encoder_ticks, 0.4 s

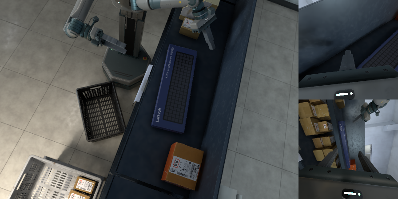R joints 81 5 -26 77 -88 66 -96, 709 116 1624, 15 99 -6, 27 2 96, 85. L joints 124 -19 68 81 73 78 -19, 599 550 1683, 38 64 -67, 84 -54 -3, 0. Torso joints 901. Camera 1324 258 2612, -36 4 -93, -22 97 13
2968,2109,1757,2923,1042,2801,951,85,3455,1831,2821,2966,2876,2935,1834,0,901

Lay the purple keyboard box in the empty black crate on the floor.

2969,2046,1758,2790,1067,2784,707,85,3426,1842,2887,2888,3003,2914,1959,0,901
